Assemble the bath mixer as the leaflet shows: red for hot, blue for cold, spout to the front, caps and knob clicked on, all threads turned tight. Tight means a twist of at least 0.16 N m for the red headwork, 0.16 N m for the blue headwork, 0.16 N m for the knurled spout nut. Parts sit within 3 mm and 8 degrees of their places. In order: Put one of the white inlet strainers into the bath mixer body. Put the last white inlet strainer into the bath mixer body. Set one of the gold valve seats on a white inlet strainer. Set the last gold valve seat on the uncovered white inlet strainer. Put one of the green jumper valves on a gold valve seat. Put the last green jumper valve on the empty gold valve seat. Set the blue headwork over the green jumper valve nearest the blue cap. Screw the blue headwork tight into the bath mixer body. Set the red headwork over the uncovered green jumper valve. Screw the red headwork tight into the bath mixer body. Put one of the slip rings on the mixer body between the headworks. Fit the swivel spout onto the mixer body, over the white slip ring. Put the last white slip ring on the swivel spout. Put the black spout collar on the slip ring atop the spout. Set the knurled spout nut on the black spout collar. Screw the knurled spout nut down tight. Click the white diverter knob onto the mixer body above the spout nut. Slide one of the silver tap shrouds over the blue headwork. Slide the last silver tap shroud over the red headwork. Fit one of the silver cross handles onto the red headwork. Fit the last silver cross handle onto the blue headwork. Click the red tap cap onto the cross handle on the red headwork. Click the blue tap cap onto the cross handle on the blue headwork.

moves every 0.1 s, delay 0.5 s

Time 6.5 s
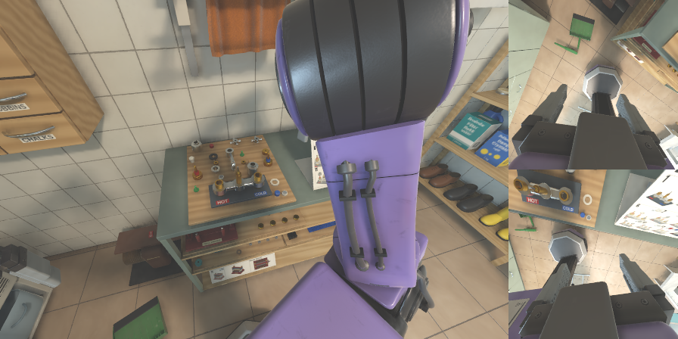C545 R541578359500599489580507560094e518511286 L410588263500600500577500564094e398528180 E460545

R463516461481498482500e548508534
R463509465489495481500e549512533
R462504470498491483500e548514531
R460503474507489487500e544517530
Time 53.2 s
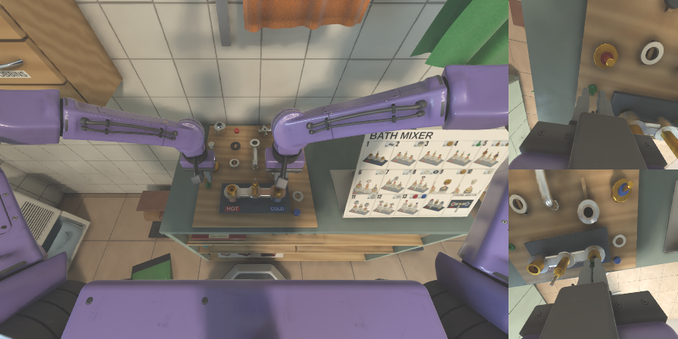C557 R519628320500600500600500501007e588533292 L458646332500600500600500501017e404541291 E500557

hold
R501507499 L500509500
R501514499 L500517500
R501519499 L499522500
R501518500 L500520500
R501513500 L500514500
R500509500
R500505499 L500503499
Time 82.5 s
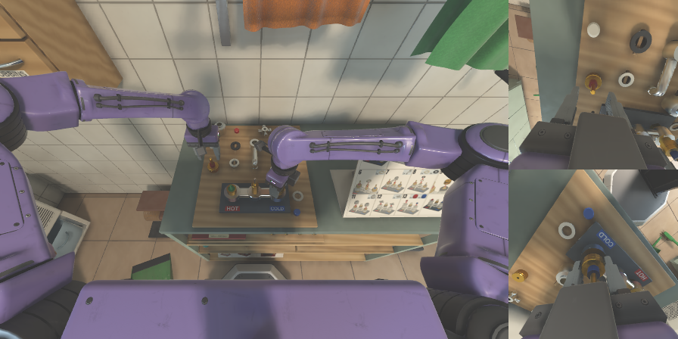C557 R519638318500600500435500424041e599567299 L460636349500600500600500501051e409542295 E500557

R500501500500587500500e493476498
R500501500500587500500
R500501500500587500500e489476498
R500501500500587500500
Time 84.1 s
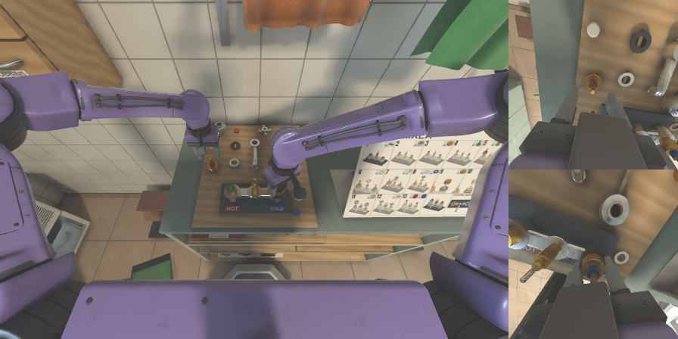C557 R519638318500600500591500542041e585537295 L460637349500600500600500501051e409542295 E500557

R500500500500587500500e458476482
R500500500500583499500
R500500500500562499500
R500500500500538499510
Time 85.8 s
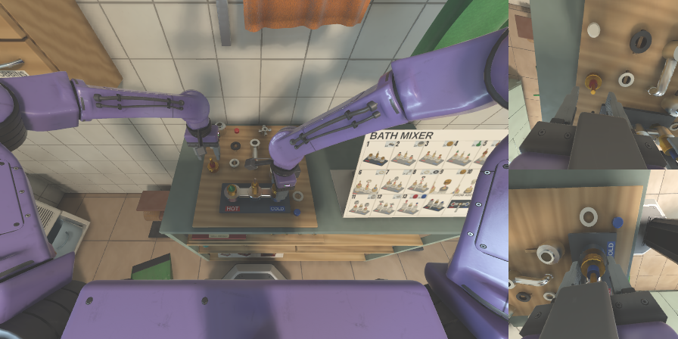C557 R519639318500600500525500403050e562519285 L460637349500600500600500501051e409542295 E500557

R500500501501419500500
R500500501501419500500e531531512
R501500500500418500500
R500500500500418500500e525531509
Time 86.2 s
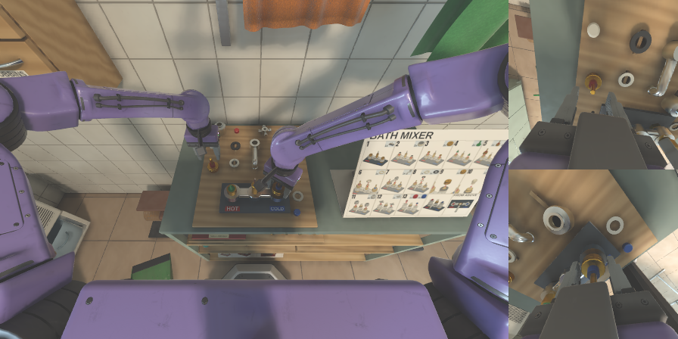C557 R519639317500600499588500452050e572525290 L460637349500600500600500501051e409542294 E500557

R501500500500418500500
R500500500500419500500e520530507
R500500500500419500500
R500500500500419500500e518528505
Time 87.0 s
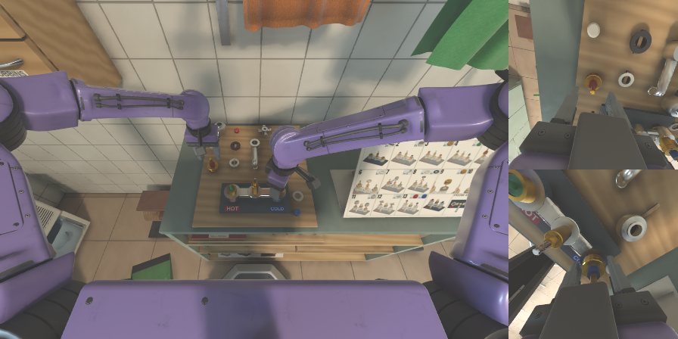C557 R519638317500600500538500592050e589542296 L460637349500600500600500501051e409542294 E500557

R501500500501418500500
R501500500501418500500e510525501
R501500500500419500500
R500500500500419500500e507524501
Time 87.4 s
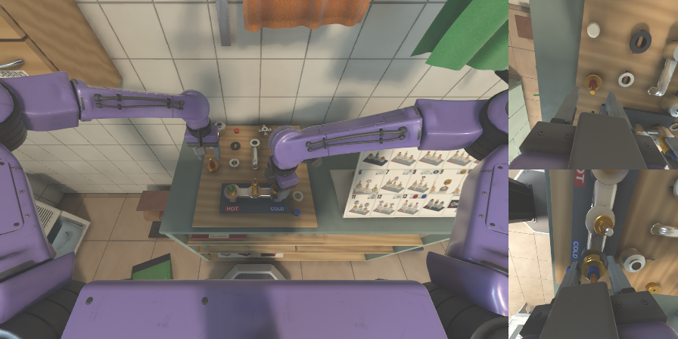C557 R519639317500600500457500590050e593550298 L460637349500600500600500501051e409542294 E500557

R500500500500419500500
R500500500500422500500e506523500
R500500500500441500500
hold
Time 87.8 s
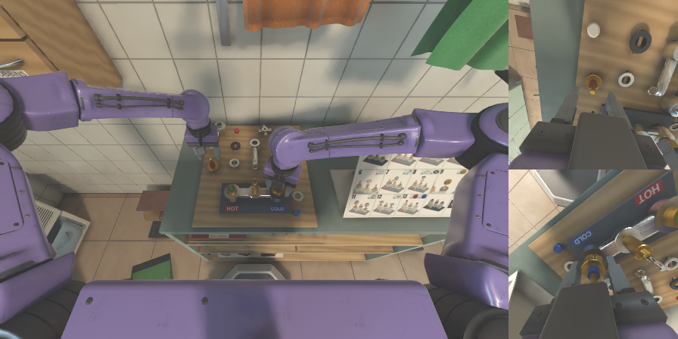C557 R519639317500600500404500528050e597557299 L460637349500600500600500501051e409542294 E500557

hold
hold
hold
hold
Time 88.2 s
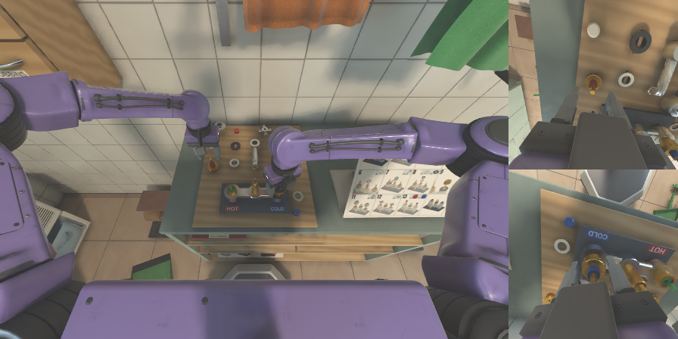C557 R519639317500600500414500449050e599564299 L460637349500600500600500501051e409542294 E500557

R500500500500523500484
R500500500500547500500e498488500
R500500500500569500500
R500500500500579500500e494480500
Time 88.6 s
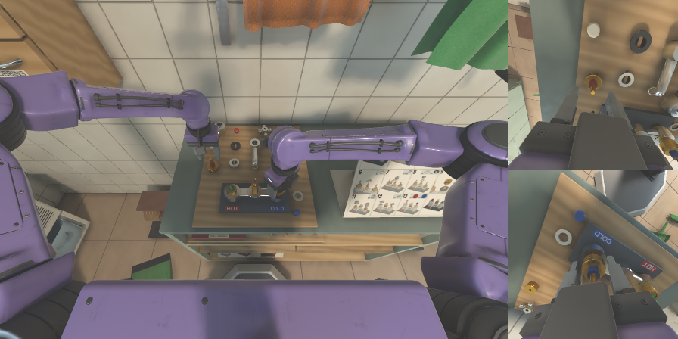C557 R519638318500600500427500432050e599566299 L460636349500600500600500501051e409542294 E500557

R500500500500582500492
R500500500500583500500e493478499
R500500500500583500500
R500500500500583500500e492477498
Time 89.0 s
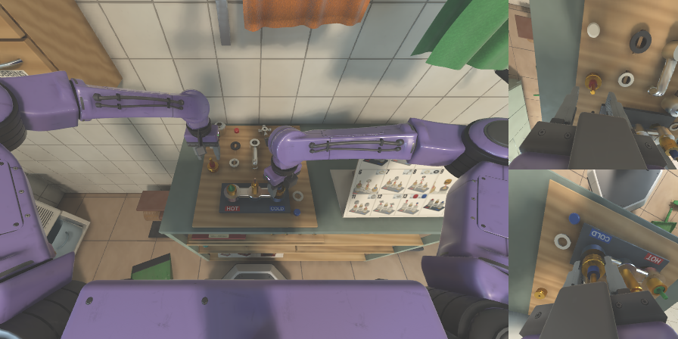C557 R519639318500600500413500451041e599565299 L460637349500600500600500501051e409542294 E500557

R500500500500584500500
R500500500500584500500e488477498
R500500500500584500500
R500500500500583500500e487474496
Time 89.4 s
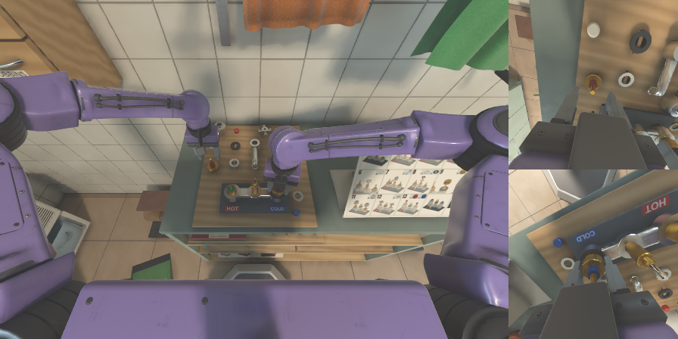C557 R519639318500600500405500532041e597559299 L460637349500600500600500501051e409542295 E500557

R500500500500583500500e485474496
R500500500500583499500
R500500500500584499500e481473495
R500500500500584500500
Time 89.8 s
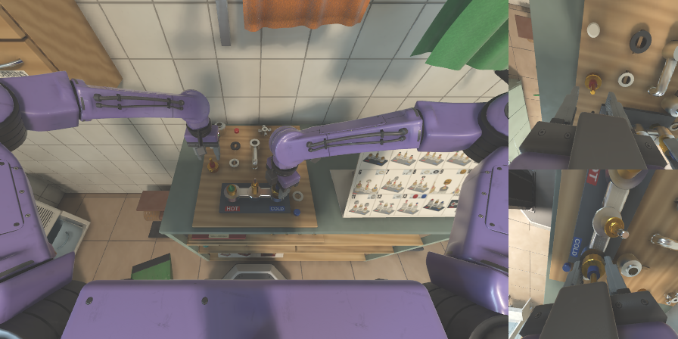C557 R519639318500600500462500592041e594551298 L460637349500600500600500501051e409542295 E500557

R500500500500584500500e478472492
R500500500500582500500
R500500500500573500500e476475491
R500500500500562500500
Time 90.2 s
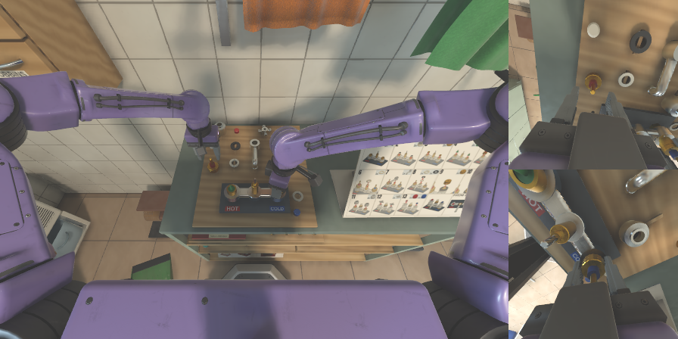C557 R519639318500600500545500590041e590544297 L460637349500600500600500501051e409542295 E500557

R500500500500552500500
R500500500500547500500e481484493
R500500500500545500500
R500500500500545500500
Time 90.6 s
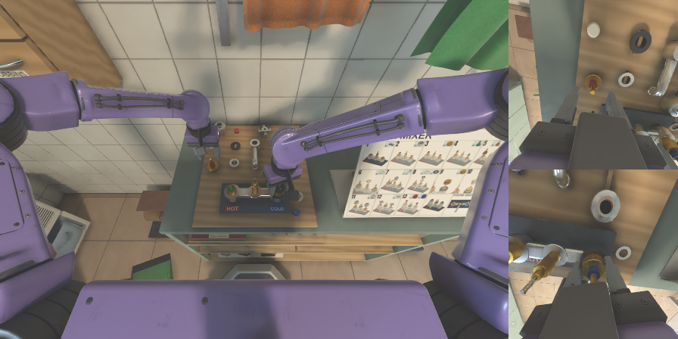C557 R519639318500600500597500525041e584535295 L460637349500600500600500501051e409542295 E500557

R500500500500544500500e481486492
R500500500500544500500
R500500500500544499500
R500500500500544499500e479488491
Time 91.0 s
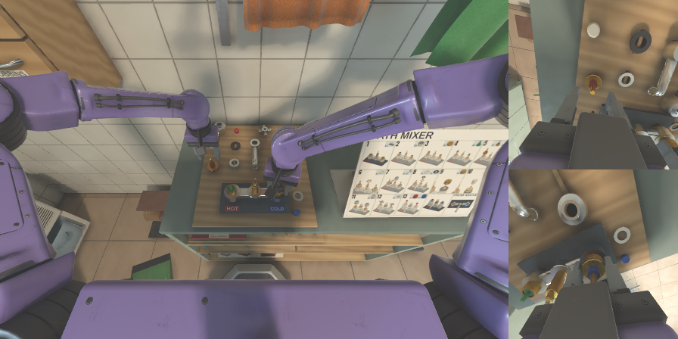C557 R519639318500600500595500470041e577529292 L460637349500600500600500501051e409542294 E500557

R500500500500544499500
R500500500500544500500
R500500500500545500500
R500500500500500500500e500500500
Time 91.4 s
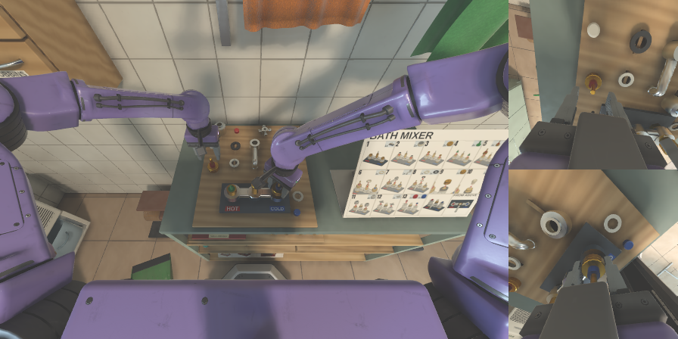C557 R519639318499600500572500431041e572524290 L460637349500600500600500501051e409542295 E500557

hold
hold
hold
hold
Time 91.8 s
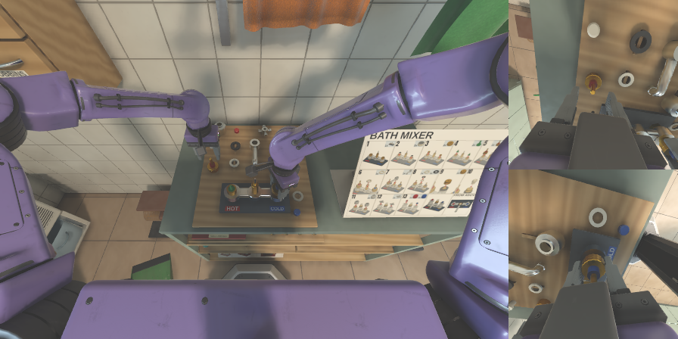C557 R519639318500600500535500406041e565521287 L460637349500600500600500501051e409542294 E500557

R500500500500499500500 L500502500
R500500500500506500500 L500511500
R500500500500513500500 L500524500
R500500500500520500500 L500539500
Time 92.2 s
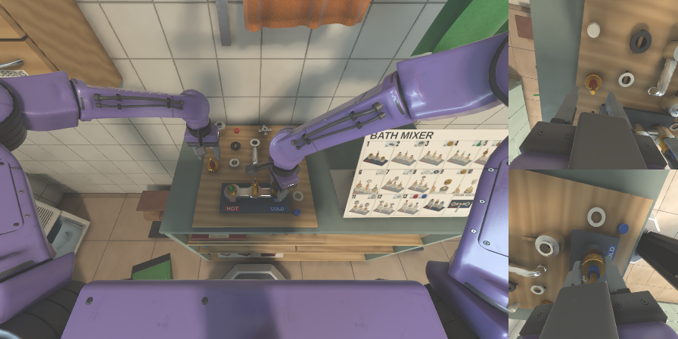C557 R519639317500600500538500407041e565520287 L460637349500600500600500501051e409542294 E500557

R500500500500524500500 L500548500e507524514
R500500500500525500500 L500545500
R500500500500524500500 L500535499
R501500500500518500500 L500521499
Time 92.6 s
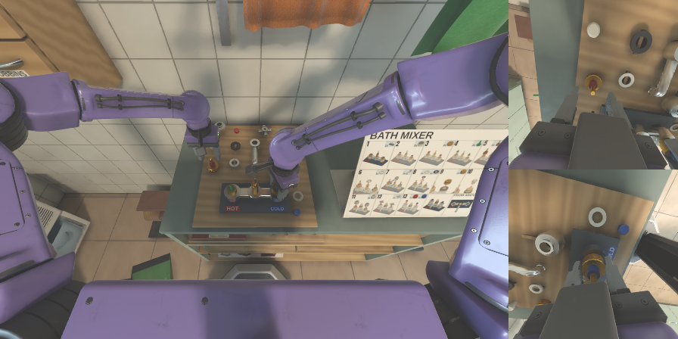C557 R519639318500600500538500407041e565521287 L460638349500600500600500501051e409543295 E500557

hold
L501504500
R501500500
hold
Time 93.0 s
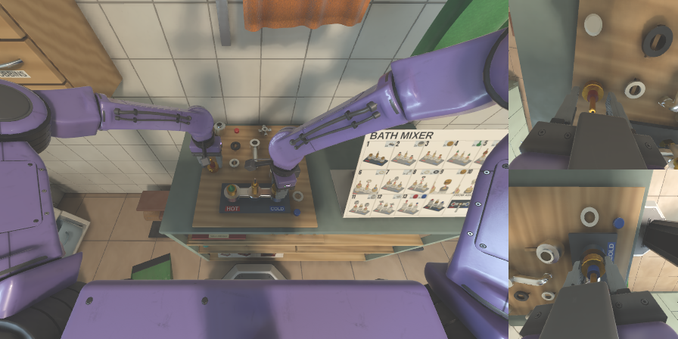C557 R519639317499600500516500401041e562519285 L460651349500600500600500501051e411548298 E500557

L500500500500500500476
hold
hold
hold
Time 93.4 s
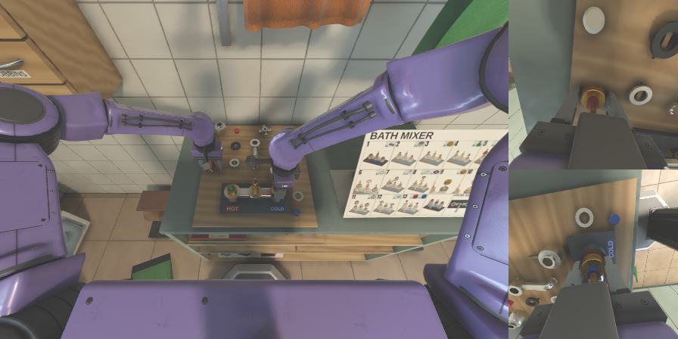C557 R519639318499600500504500400041e560518284 L460655349500600500600500501051e412551300 E500557

hold
hold
R501500500500501500510
hold
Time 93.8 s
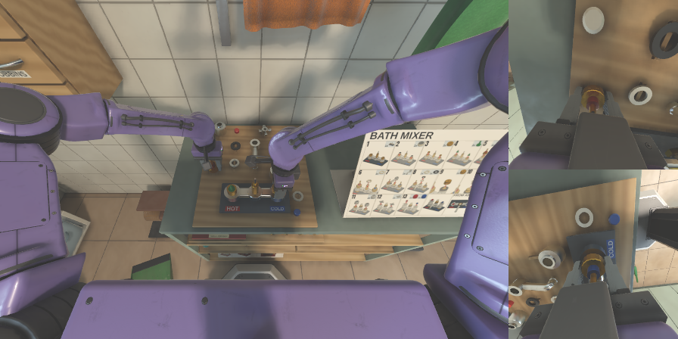C557 R519639318499600500504500400041e560518284 L460655349500600500600500501041e412551300 E500557

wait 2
R500496500
R500489500
R500481500500494500500
R500474500500484500500
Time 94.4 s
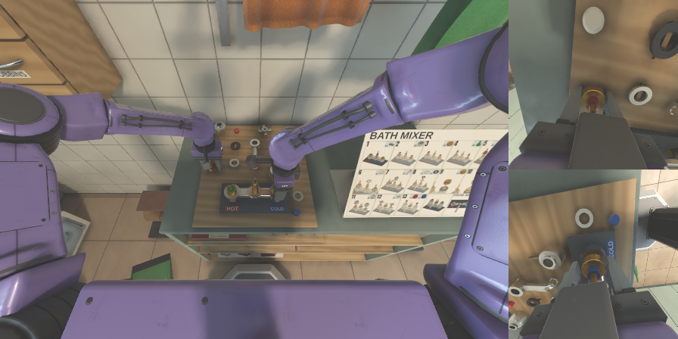C557 R519639318499600500503500400051e559518284 L460655349500600500600500501041e412551300 E500557

R501470500500471499497 L501495500500499500500
R502468500500461500500 L501488500500498500500
R505468501500454500500e539502495 L504475494500492500500
R508469501500451500500e543505497 L511461484500481500500
R513472501500450500500e546509498 L520451471500471500500
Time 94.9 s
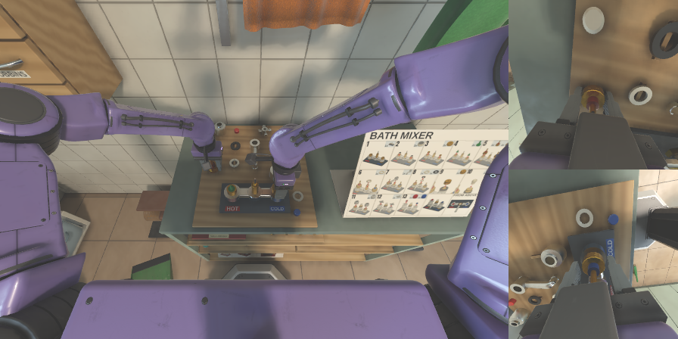C557 R519636318499600500505500400051e560517283 L460655349500600500600500501041e412551300 E500557

R518476501500450499500e546512498 L528450459500463500500
R524483501500450499500 L534453449499459500500
R528491502500450500500 L537457443499457500500e524449473
R529501503500449500500 L538461442499458500500e528451471
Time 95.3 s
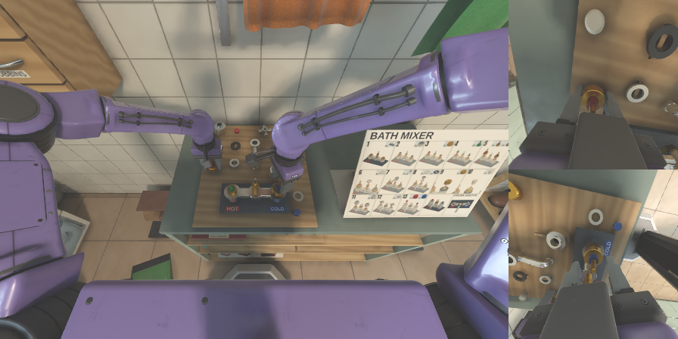C557 R520627317499600500542500409048e569515280 L461651348500600501600500504041e412549299 E500557

R528510503500449500500 L536466444499460500500e529456470
R524517502500449500500 L530475453499467500500e527465474
R520523502500450499500 L521487465499477500500e521478483
R516526501500450499500 L513496479499487500500
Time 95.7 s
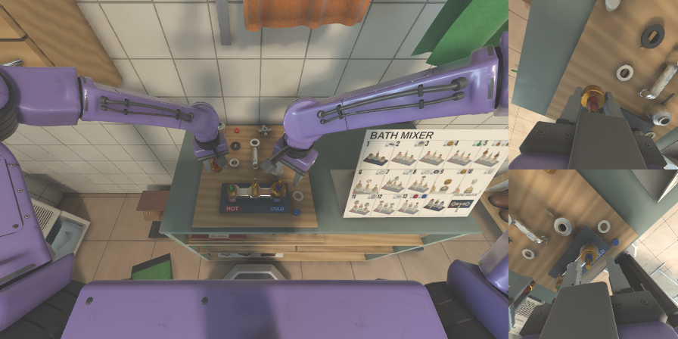C557 R525619318500600500582500442048e583518280 L469637337500600501592499539041e415536293 E500557

R512529502500450499500
R510530501500449500500e517532512 L502501496
R508531501500449500500e515533512
R506532500501449500500e514533512 L500500499500499500500
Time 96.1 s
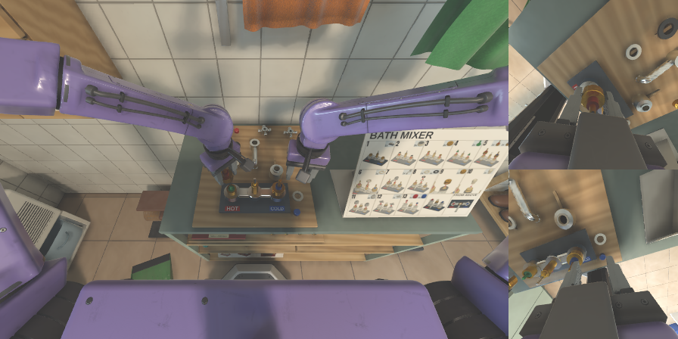C557 R533622319499600500600501491048e595526281 L479627321500600501570499571041e423522285 E500557

R504532500501450500500e510531512
R503532500501450500500e508529511
R502532500500452500500e505528511
R501529500500460500500
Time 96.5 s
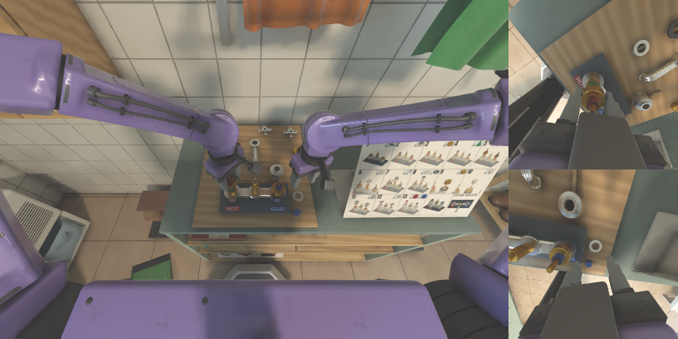C557 R537630319500600499591500542048e601534284 L482627317500600500564500577041e426519282 E500557

R501525499500474500500
R500518499
R500511499
hold
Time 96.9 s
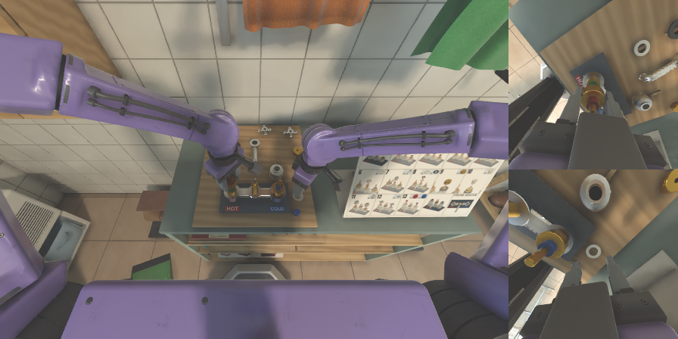C557 R538640320500600500558500582048e605544288 L482627317500600500564500577041e426519282 E500557

hold
hold
hold
hold
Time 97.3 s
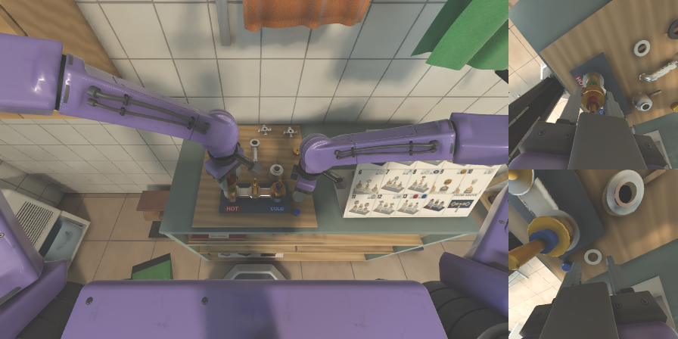C557 R538647319500600500533500595048e605550290 L481627317500600500564500577041e426519282 E500557

hold
L500509499
L500518499
L500526499
L500527500
L500521500
L500514500
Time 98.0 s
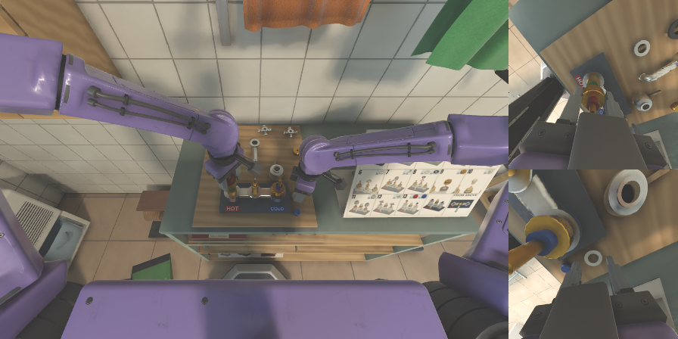C557 R539648319500600500532500595048e605551291 L482627317500600500564500577041e427519282 E500557

L500509500
L500507500
hold
hold
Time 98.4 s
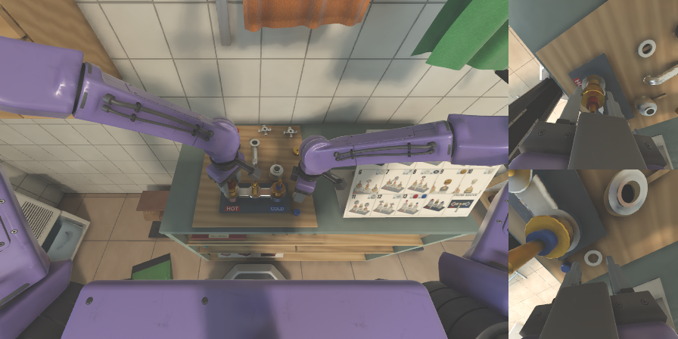C557 R539648319500600500532500595048e605551291 L482633317500600500564500577041e429521285 E500557

hold
hold
L500500499500524500504e486510507
L500500499500548500500
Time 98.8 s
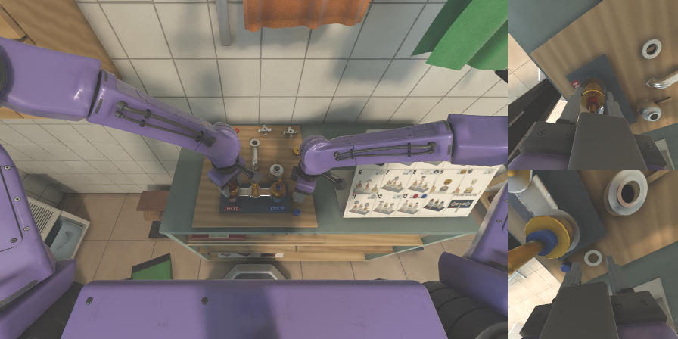C557 R539648319500600500532500595048e605551291 L482637317500600500564500577041e431522287 E500557

L500500500500569500500e467526515
L500500500500578500500
L500500500500581500500e466532515
L500500500500583500500
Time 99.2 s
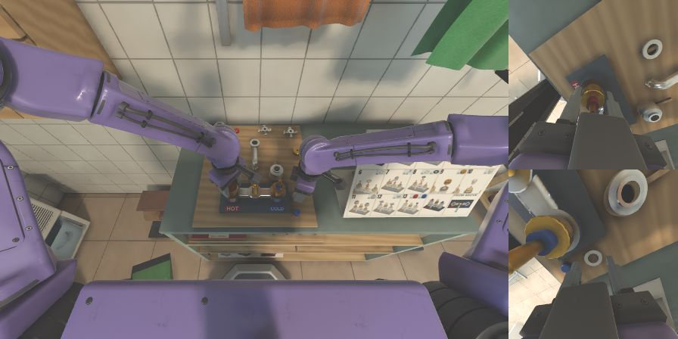C557 R539648319500600500532500595048e605551291 L481637318500600500564500577041e431522287 E500557

L500500500500583500500e470532512
L500500500500583500500
L500500500500583500500e477534510
L500500500500583500500
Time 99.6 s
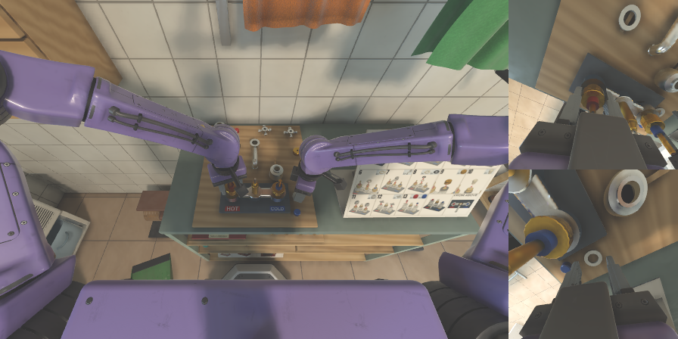C557 R539648319500600500532500595048e605551291 L482637317499600501594500533042e424527290 E500557

L500500500500583500500e480532507
L500500500500583500500
L500500500500583500500e485530505
L500500500500583500500
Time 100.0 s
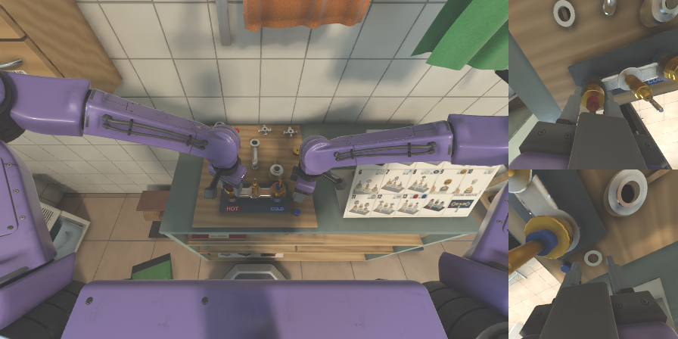C557 R539648319500600500532500595048e605551291 L482637317500600501581500442042e415537294 E500557

L500500500500583500500e488528504
L500500500500583500500
L500500500500583500500e491527503
L500500500500583500500
